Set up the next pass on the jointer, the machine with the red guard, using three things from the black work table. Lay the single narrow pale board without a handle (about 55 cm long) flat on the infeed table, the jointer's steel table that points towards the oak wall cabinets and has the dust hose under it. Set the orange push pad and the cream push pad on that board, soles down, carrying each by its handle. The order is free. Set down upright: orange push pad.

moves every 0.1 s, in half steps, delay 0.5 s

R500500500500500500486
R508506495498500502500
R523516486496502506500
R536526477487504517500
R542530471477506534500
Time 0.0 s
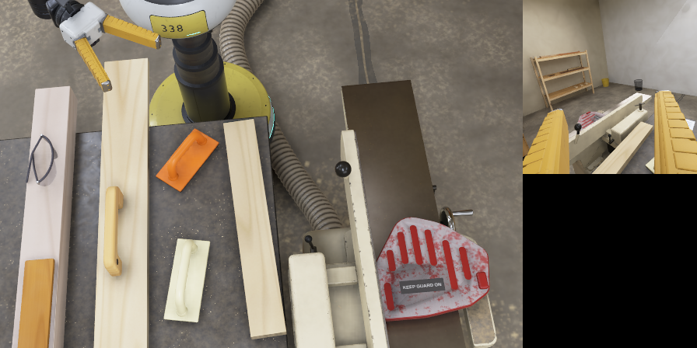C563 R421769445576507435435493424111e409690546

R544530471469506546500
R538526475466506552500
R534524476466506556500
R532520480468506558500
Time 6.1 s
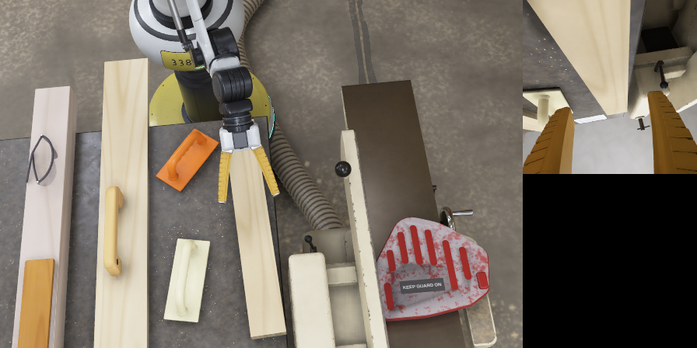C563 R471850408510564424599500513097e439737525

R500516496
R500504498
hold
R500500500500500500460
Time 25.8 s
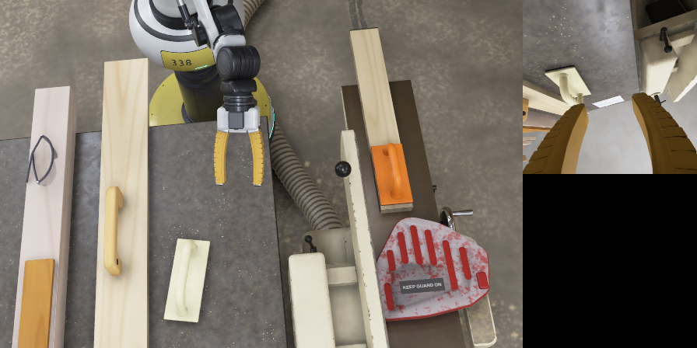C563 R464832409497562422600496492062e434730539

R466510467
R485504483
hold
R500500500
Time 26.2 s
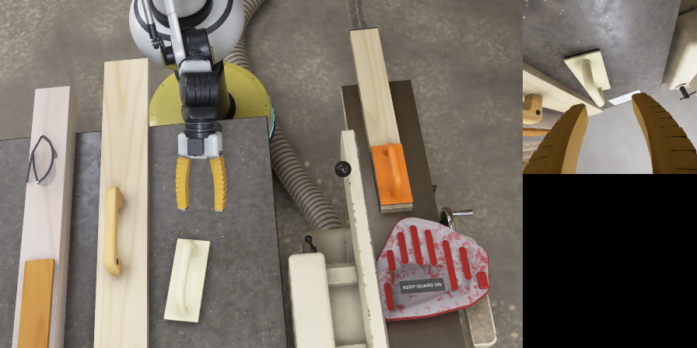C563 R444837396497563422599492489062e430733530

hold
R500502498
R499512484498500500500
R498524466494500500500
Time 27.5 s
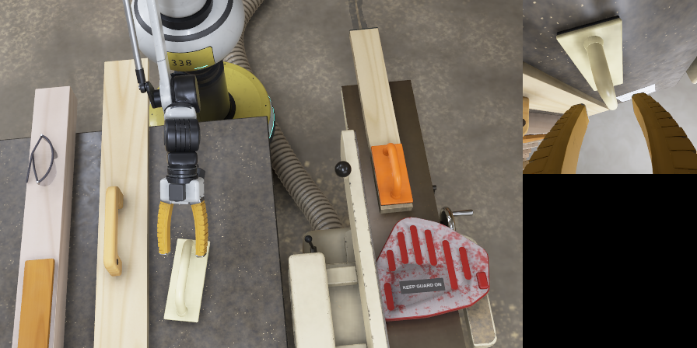C563 R435849375496557418599492489062e429746509

R500500500500500500460
R500500500500500500460
R500500500500500500460
hold
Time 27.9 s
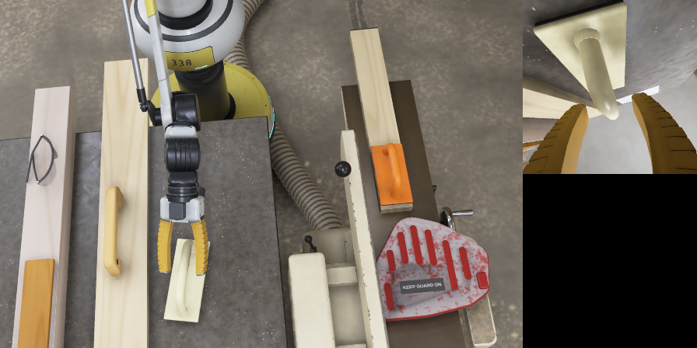C563 R435854368496556417599491489062e429752502

R500500500500500500460
R500500500500500500467
hold
hold
hold
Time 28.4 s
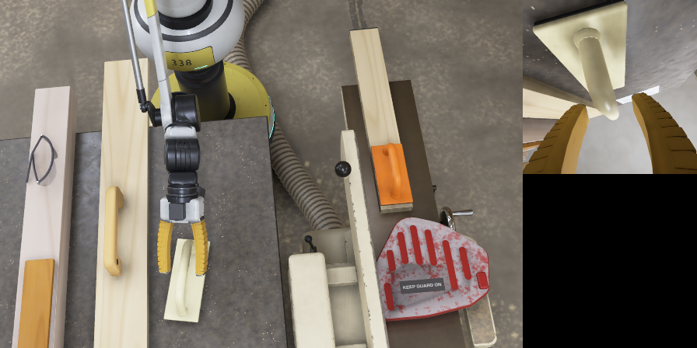C563 R435854368496556417599491489060e429752502

hold
R500484500
R504466504
R517448515
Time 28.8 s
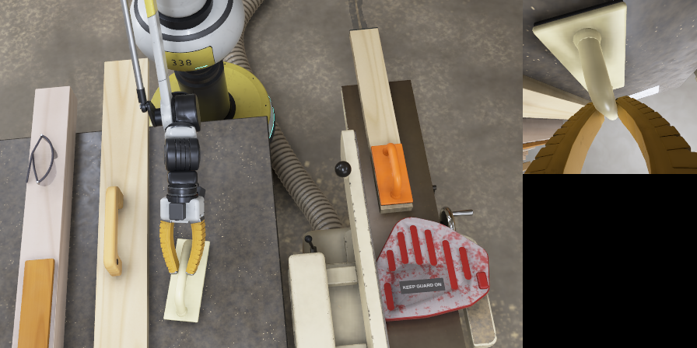C563 R435854368496556417599491489017e429752502

R530436526
R543430539
R554428552498498500500
R562436559
R568444561
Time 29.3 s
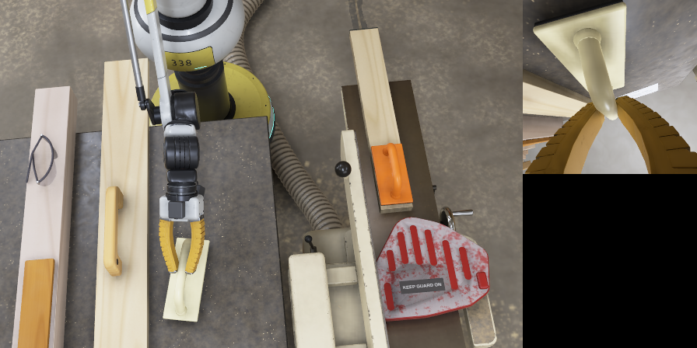C563 R435850368496556417599491489017e429750504

R570452563500496500500
R571456567
R573460569500496500500
R575466568498494500500
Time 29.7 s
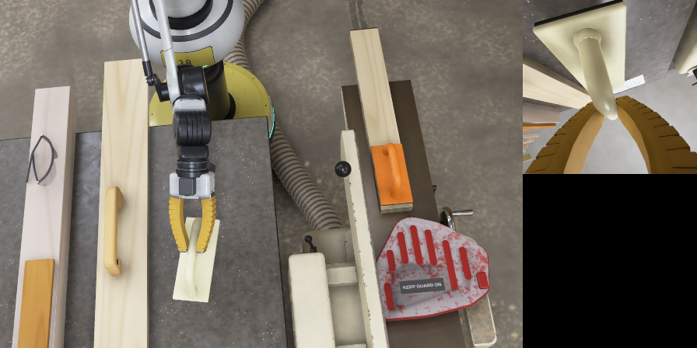C563 R444836376496556417599491489017e431740517

R575470570
R577472572500496500500
R577474570500494500500
R579476570500494500500
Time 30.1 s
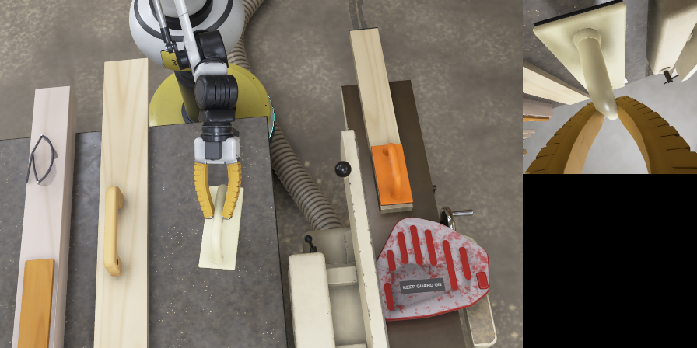C563 R459824390497556417599491491017e434733531

R577480568
R581482570500496498500
R581484568500494498500
R581488568500494500500
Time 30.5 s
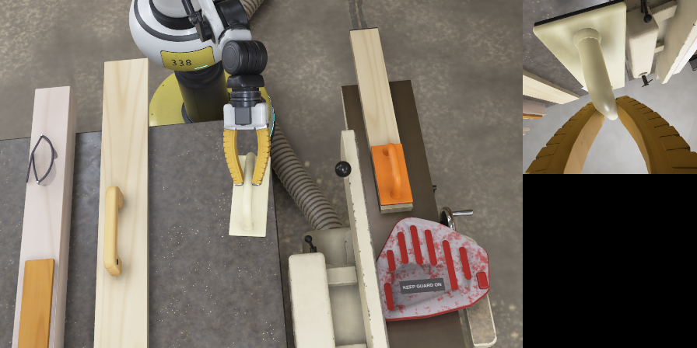C563 R475818406500556417599491494017e435729543

R583492566500494500500
R585494566
R583498566502496500500
R585502566502494500500
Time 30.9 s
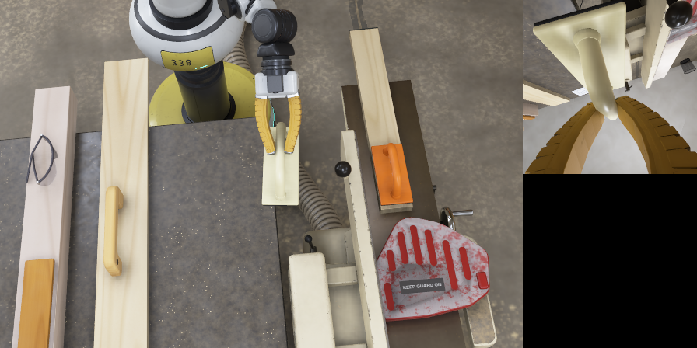C563 R493813421502556417600491497017e435727552

R586506564
R582512564500496498500
R581520566500494500500
R579528568500494500500
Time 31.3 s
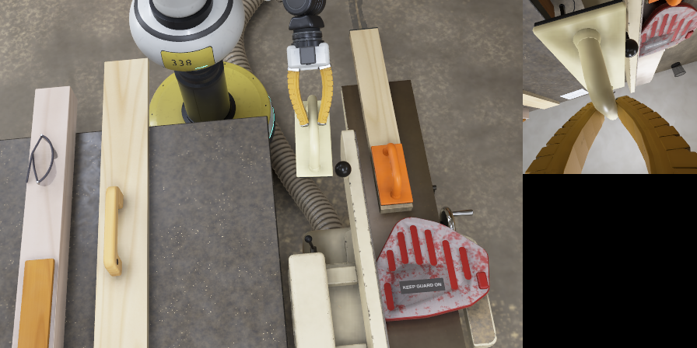C563 R510811436505555417600491500017e436726555

R575540568502496500500
R565552565502496500500
R553566564
R542576561502496498500
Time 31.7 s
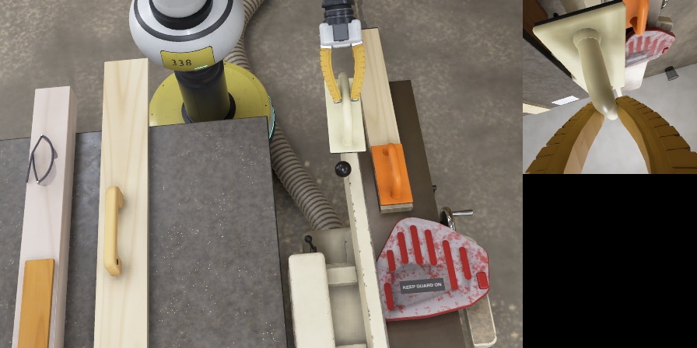C563 R529812450507556417600491503017e442727556

R530584554
R520588550502498500500
R513586543
R510576533
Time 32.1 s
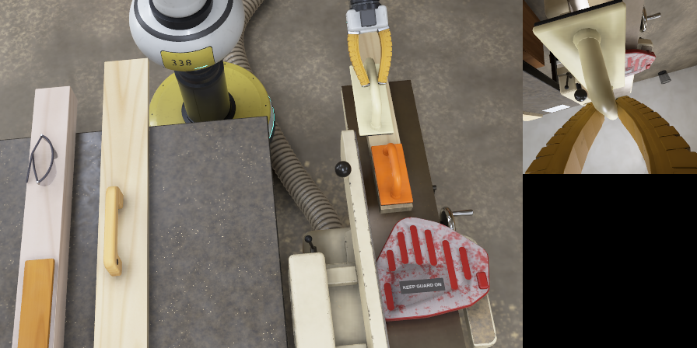C563 R545820465510555417599492506017e453731555

R505556520
R501540510
R500520504
hold
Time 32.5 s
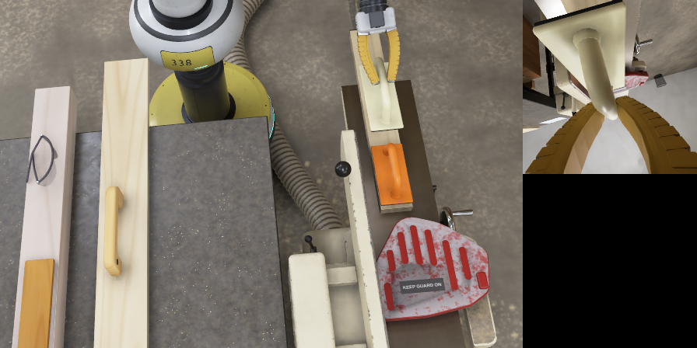C563 R552838477512555417599491508017e467737554

hold
hold
R500512500
R500526500
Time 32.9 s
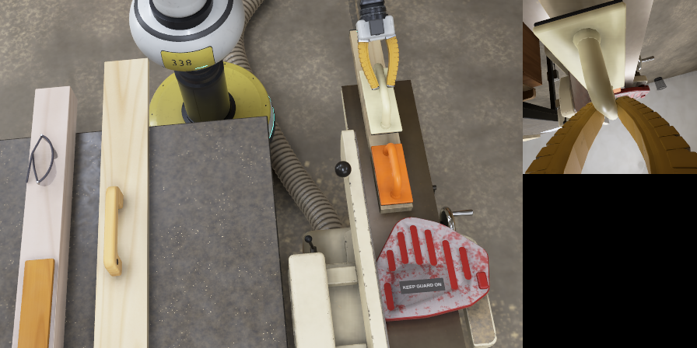C563 R553852482512555417599491508017e477743554

R502534500
R500532500
R500524500
R500518500
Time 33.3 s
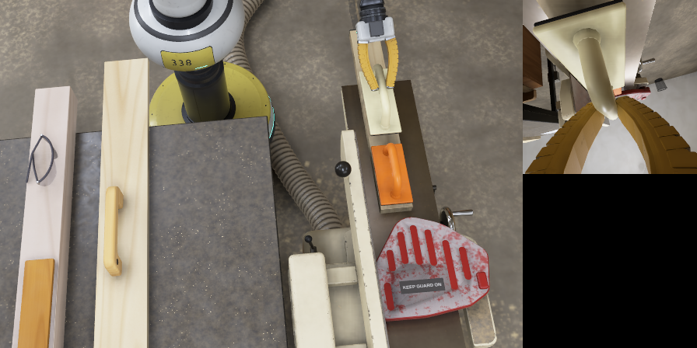C563 R553852482512556418599491508017e477743554

hold
hold
R498504502502500500540
hold
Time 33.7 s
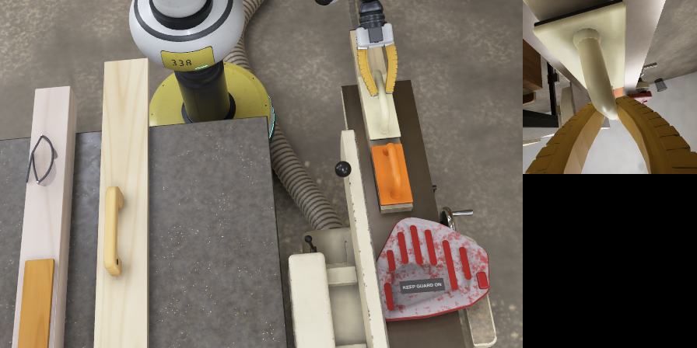C563 R553859482512555417599491508017e482747552

hold
R500504500
R500504500
hold
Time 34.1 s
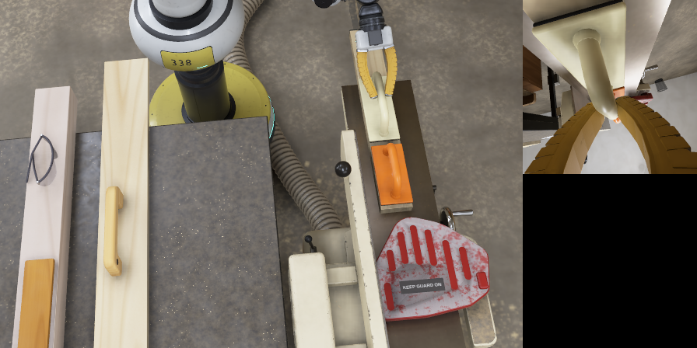C563 R553861482512555417599491508017e483748552

R500496502
R498482506
R493464510
R488440505502500500500
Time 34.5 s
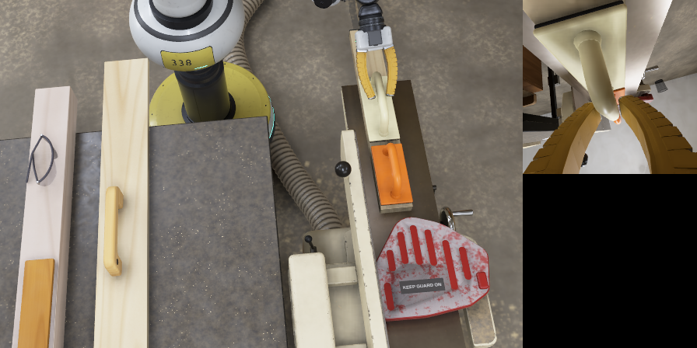C563 R553861482512556418599491508039e483748552

R482422495
R478410478502500500500
R474404466502500500500
R475410458504500500500
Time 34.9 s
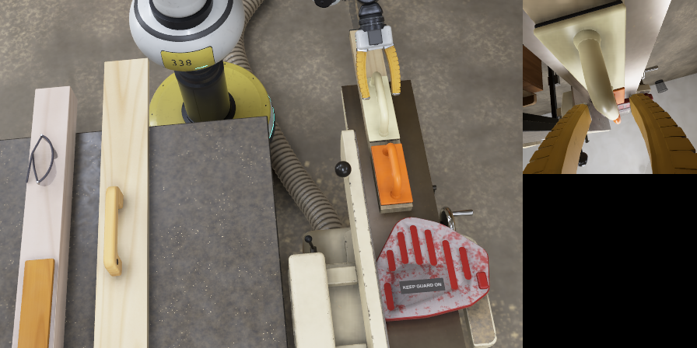C563 R553860483512556418599491508056e482747552

R477418456
R483438465500498500500
R488456475
R493478485498500500500
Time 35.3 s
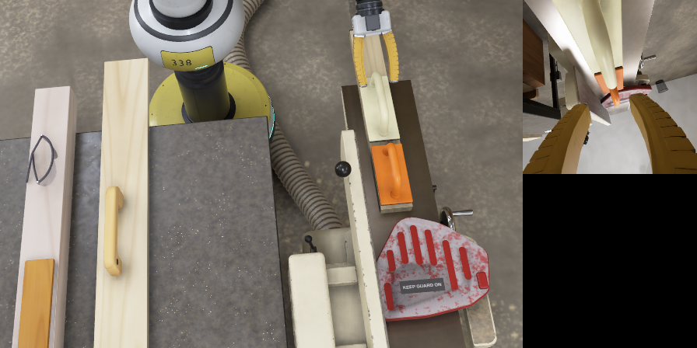C563 R550844482511558419599491508056e468737555

hold
hold
hold
hold
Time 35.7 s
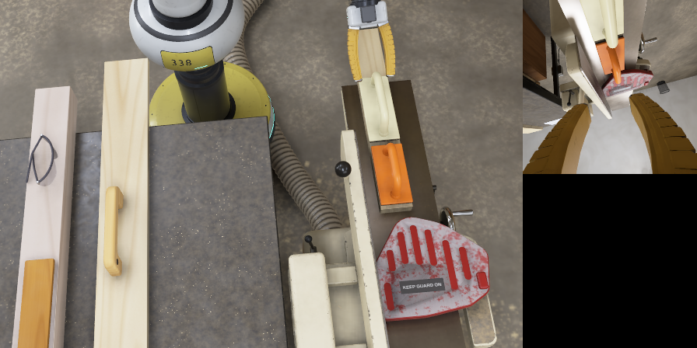C563 R545827473511561421599492508056e453730556

hold
hold
hold
hold
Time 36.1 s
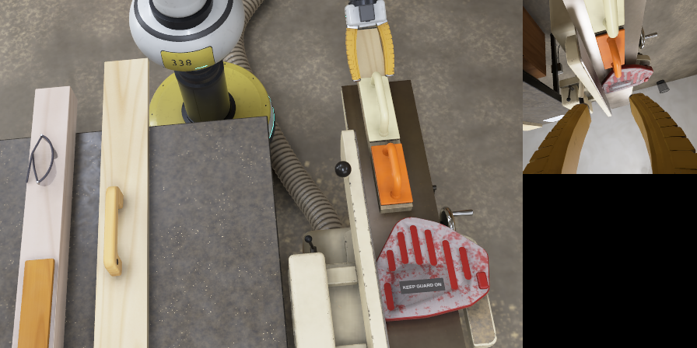C563 R544824472511560421599492508056e451730557

hold
hold
hold
hold
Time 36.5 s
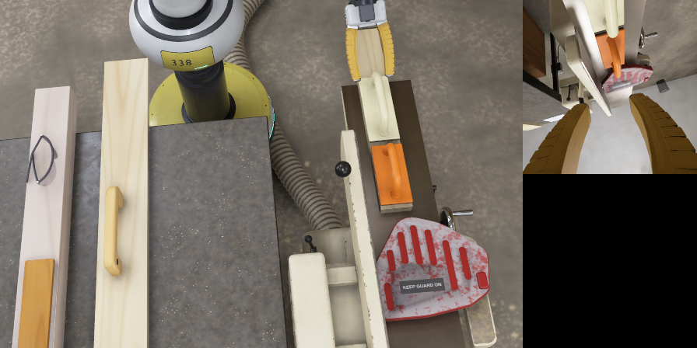C563 R544824472511560421599492508056e451730557

hold
hold
hold
hold
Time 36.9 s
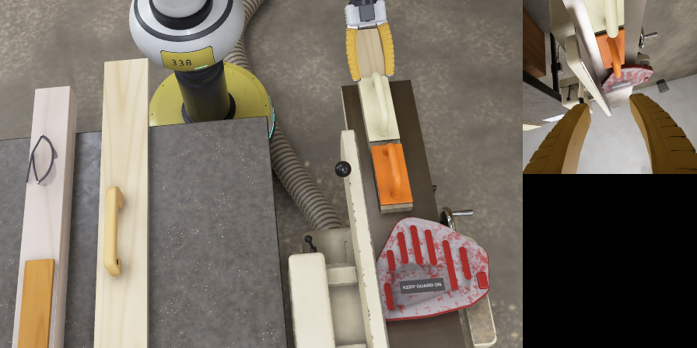C563 R544824472511560421599492508056e452730557

done
